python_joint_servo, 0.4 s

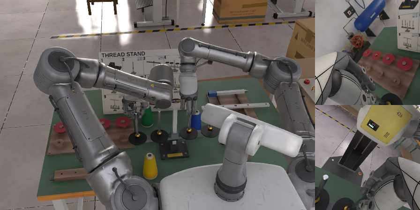R joints 95 35 -68 83 136 -103 -93, 557 -25 225, 0 -1 -100, -98 19 0, 7, tips 16 38 134, 25 62 135, 7 61 135, -11 43 71. L joints 119 56 -105 130 91 -94 151, 555 185 226, 0 0 -100, -48 -88 0, 5, tips 17 -39 135, 26 -60 136, 7 -62 135, -11 -44 71. Torso joints 560. Base. Camera -358 210 1028, 76 -9 -64, -12 -99 -1
right.servo_j([1.655, 0.614, -1.181, 1.449, 2.374, -1.804, -1.627])
right.gripper.move(0.007)
right.move_thumb(0.016, 0.038, 0.134)
right.move_index(0.025, 0.062, 0.135)
right.move_middle(0.007, 0.061, 0.135)
right.move_ring(-0.011, 0.043, 0.071)
left.servo_j([2.072, 0.981, -1.840, 2.269, 1.597, -1.640, 2.644])
left.gripper.move(0.005)
left.move_thumb(0.017, -0.039, 0.135)
left.move_index(0.026, -0.060, 0.136)
left.move_middle(0.007, -0.062, 0.135)
left.move_ring(-0.011, -0.044, 0.071)
torso.move(0.560)
base.move(0.000, 0.000, 0.000)

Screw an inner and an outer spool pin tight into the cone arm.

right.servo_j([1.665, 0.636, -1.202, 1.464, 2.388, -1.756, -1.597])
right.gripper.move(0.001)
right.move_thumb(0.017, 0.041, 0.134)
right.move_index(0.025, 0.056, 0.135)
right.move_middle(0.007, 0.058, 0.135)
left.servo_j([2.069, 0.995, -1.839, 2.289, 1.563, -1.627, 2.601])
left.gripper.move(0.000)
left.move_thumb(0.017, -0.048, 0.132)
left.move_index(0.025, -0.055, 0.135)
left.move_middle(0.007, -0.057, 0.134)
left.move_ring(-0.011, -0.044, 0.069)
